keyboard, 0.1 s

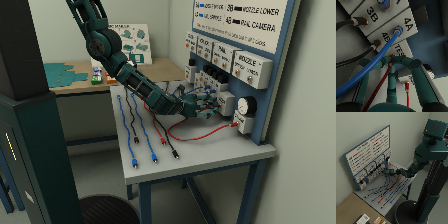R 190 382 796, 95 14 28, 31 -50 -81, 7, tips 0 -13 152, 10 5 152, -10 6 152. Base. Camera 444, 1 46 89, 100 -2 0

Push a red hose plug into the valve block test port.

> d3 r1 z25 thumb 0 -1 1 index 1 0 1 middle -1 0 1
